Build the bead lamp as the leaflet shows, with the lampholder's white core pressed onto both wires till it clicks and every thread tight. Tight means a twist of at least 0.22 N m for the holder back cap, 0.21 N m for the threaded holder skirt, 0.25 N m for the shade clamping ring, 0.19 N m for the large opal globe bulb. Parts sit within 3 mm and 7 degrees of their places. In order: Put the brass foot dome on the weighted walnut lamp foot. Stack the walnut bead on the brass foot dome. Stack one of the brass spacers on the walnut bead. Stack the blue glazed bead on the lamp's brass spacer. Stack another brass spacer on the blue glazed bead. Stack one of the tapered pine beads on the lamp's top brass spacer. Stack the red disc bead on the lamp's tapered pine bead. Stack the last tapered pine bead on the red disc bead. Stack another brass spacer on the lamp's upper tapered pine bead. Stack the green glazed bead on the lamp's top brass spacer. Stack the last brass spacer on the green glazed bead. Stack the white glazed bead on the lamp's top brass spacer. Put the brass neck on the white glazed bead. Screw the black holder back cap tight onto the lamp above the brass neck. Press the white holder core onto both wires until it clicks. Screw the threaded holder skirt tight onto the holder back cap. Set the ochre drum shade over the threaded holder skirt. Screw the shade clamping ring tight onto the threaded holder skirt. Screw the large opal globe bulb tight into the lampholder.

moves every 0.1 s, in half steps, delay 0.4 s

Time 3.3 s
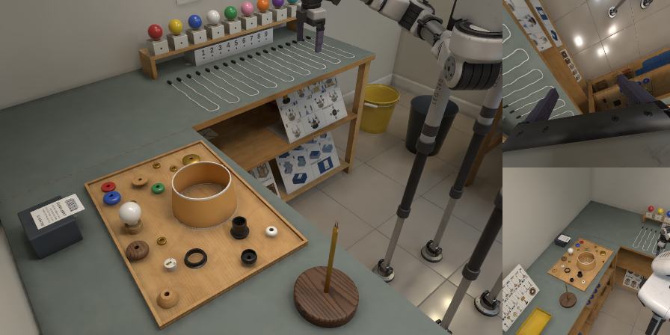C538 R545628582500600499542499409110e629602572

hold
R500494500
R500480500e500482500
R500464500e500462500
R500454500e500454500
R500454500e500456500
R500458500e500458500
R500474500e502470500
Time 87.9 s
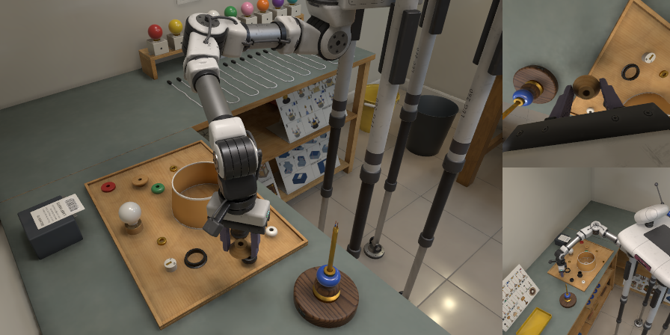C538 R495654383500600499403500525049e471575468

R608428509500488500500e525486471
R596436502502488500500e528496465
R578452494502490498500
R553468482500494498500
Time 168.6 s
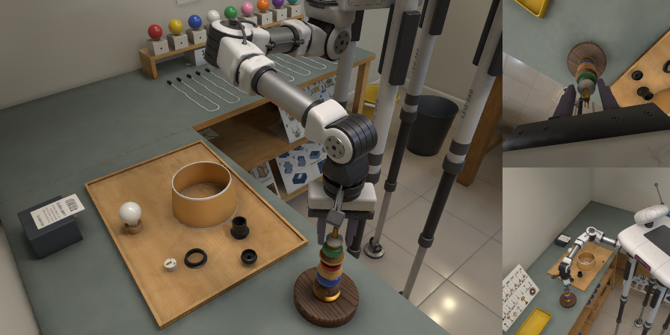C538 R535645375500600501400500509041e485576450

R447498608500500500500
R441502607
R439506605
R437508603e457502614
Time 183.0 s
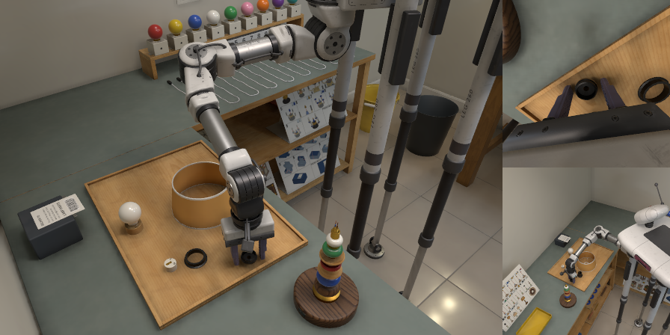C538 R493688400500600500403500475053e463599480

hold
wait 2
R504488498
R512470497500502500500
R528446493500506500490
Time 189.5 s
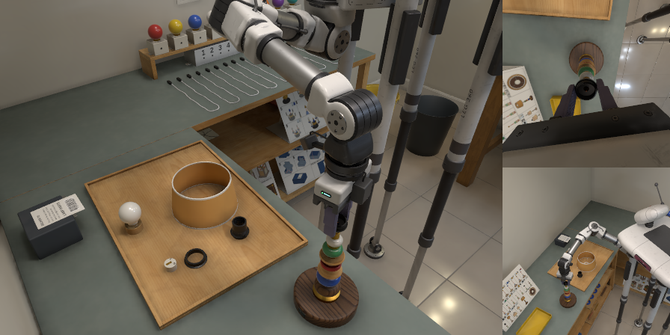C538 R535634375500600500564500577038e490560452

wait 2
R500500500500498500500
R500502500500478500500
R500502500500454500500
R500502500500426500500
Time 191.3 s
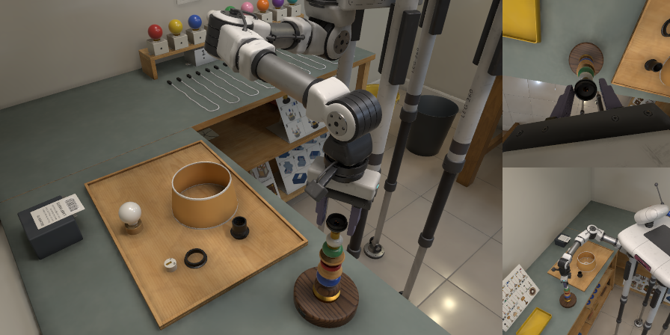C538 R535635375500600500404500528047e486572450

R502500500500388502500
R500500500500386500500
R498500500500386500500
R500500500500386500500
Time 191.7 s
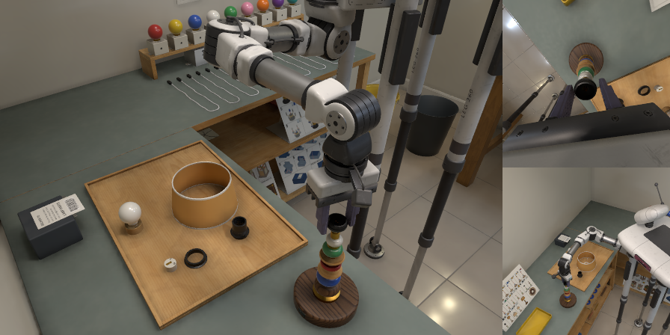C538 R535635375500600500415500448047e485576450

R502500500500386502500
R500500500500386502500
R500500500500386500500
R500500500500386500500
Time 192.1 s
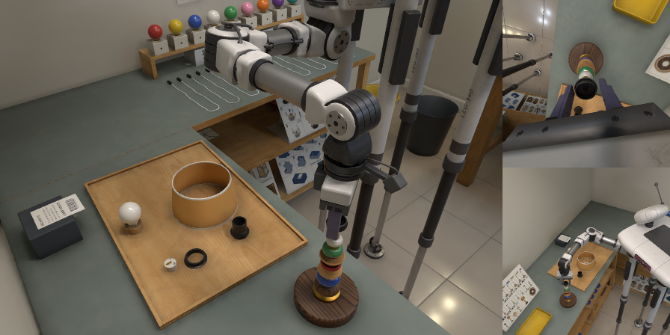C538 R535635375500600500481500402047e484579450

R498500500500386500500
R500500500500386502500
R500500500500386502500
R500500500500388500500
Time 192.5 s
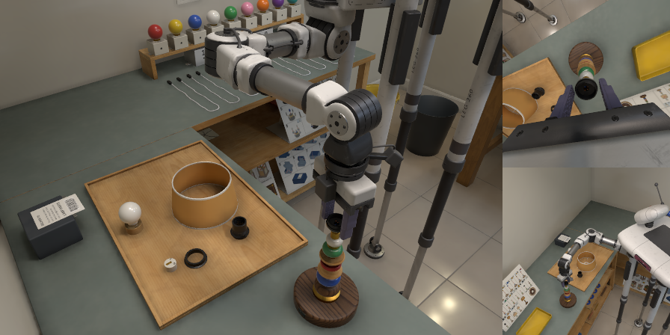C538 R535635375500600500561500420047e484581449

R500500500500394500500
R500500500500412500500
R500500500500436500500
R498500500500464500500
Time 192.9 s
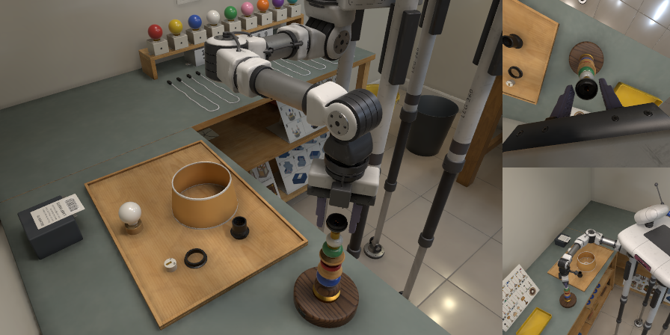C538 R535634375500600500600500491047e484583449

hold
hold
hold
R500500500500500500484
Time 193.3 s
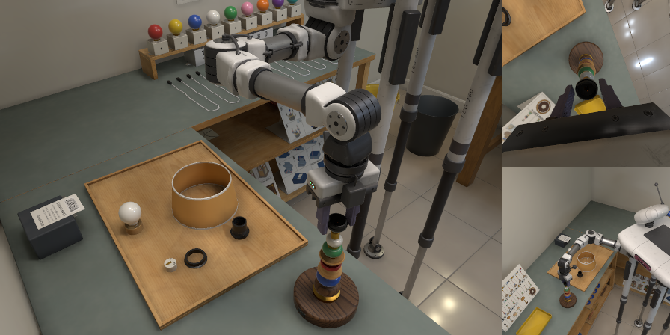C538 R535635375501600501592499539047e484584449

hold
hold
hold
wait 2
R498500498498510502500
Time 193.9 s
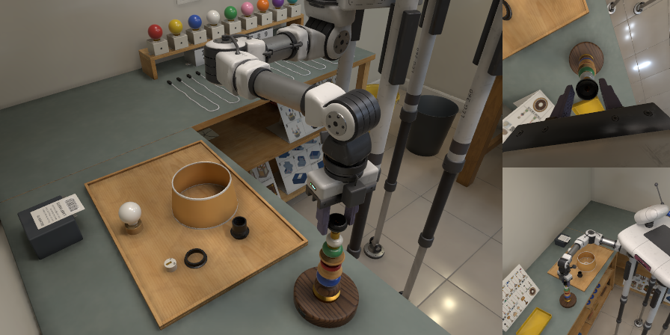C538 R535634375501600501592499540047e484584449

R498500498500532500490
R498502498500560500500
R498502498500588500500e500500500
R498502498500606500500
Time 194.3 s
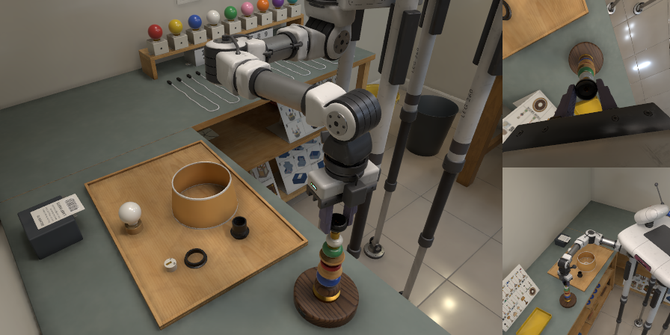C538 R535634375500600501592499540038e484584449

R498502498500614500500
R498502498500616500500
R498502498500616500500
R498502498500614500500
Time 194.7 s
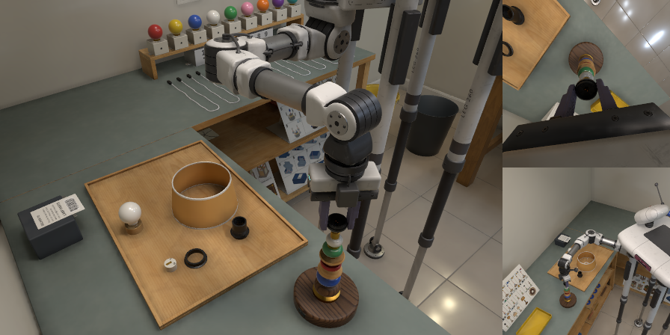C538 R535635375500600500598500482038e484584449

R498502498500614500500
R498502498500616498500
R498502498500616498500
R498502498500616500500
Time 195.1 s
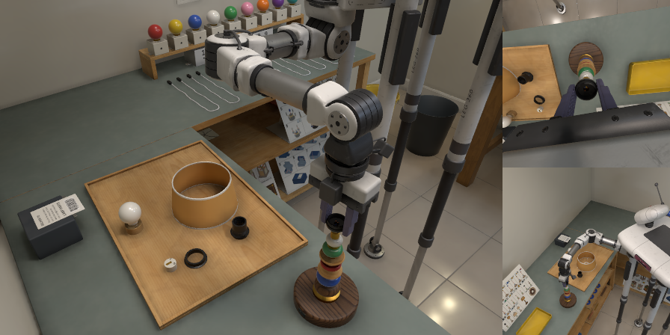C538 R535635375500600500561500421038e484582449

R498502500500616500500
R498502500500616500500e500492502
R498502500500614500500
R498502500500614500500
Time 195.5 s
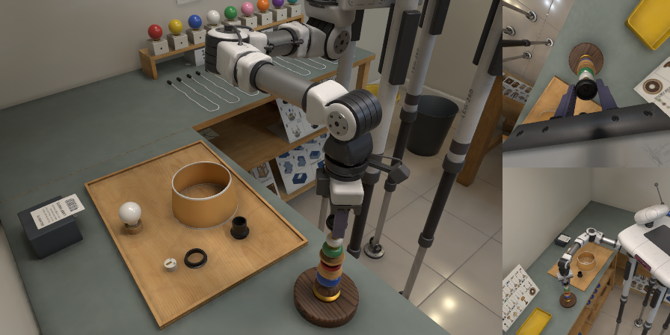C538 R535635375500600500483500402038e484579450

R498502500500614498500
R498502500500614498500
R498502500500614498500
R498502500502614498500
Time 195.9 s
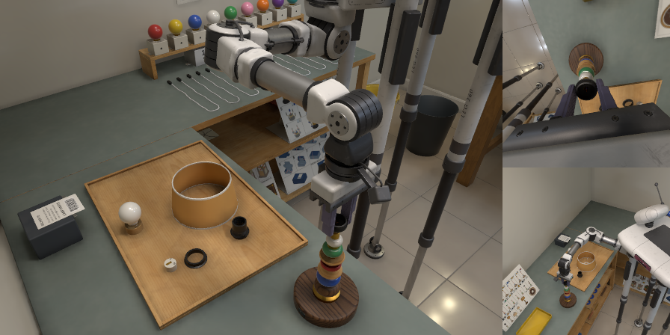C538 R535635375500600500410500456038e485576450

R500502500500614498500
R500502500500614498500
R500502500500614498500
R500502500500614498500
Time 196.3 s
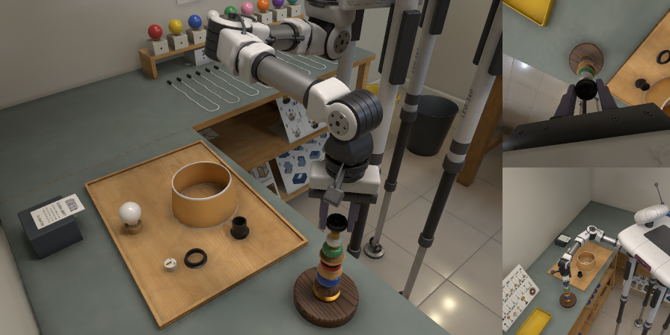C538 R535635375500600500404500528038e485573450

R500502500500612500500
R500502500500612500500
R500502500500610500500
R500502500500598500500
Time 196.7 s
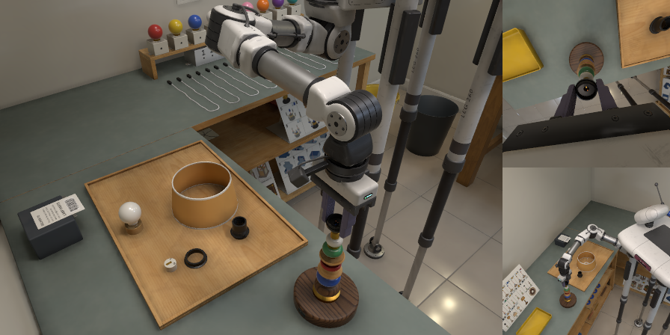C538 R535635375500600501466500594038e487568451

R500502500500576500500
R502502500500550500500
R500502500500524500500
hold
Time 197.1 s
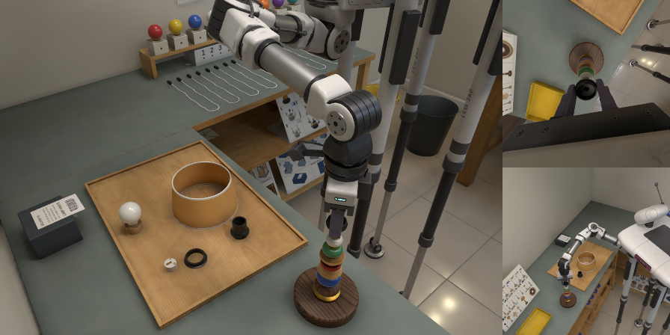C538 R535635375500600500542500591038e489563452

hold
R500502500500500500510
hold
hold
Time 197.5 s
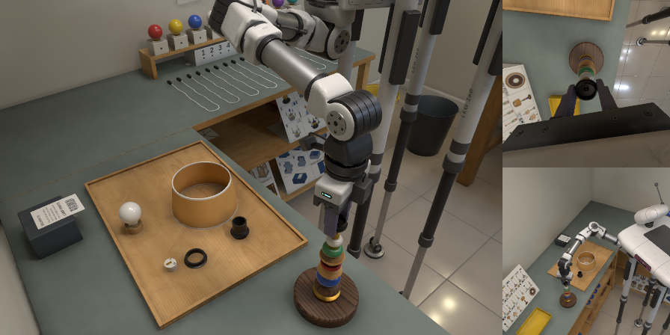C538 R535635375500600500562500579038e489561452

hold
R502500500500496500500
R502500500500478500500
R500500498500456500500
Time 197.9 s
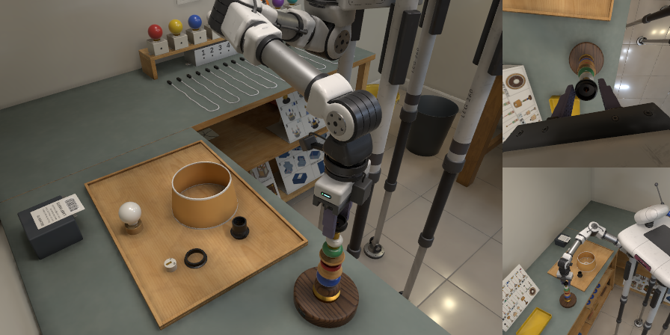C538 R535635375500600500562500578048e489561452

R498500498498426500500
R498500500498402500500
R500500500500390500500
R500500500500388502500
